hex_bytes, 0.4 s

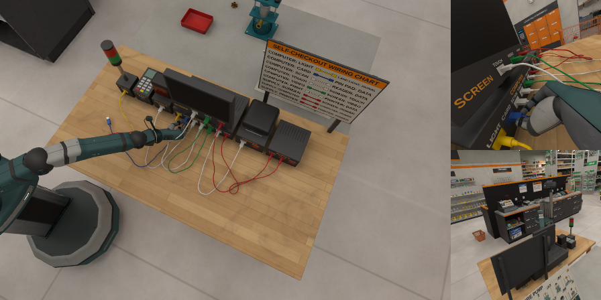R -199 1195 577, 35 47 81, 89 10 -44, 0, tips 15 36 124, 16 59 126, 7 44 65. Base. Camera 2088, 0 94 35, 100 0 0

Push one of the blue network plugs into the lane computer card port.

8147EE830800800800FFF80080080080080080080180E7EF8008007FD
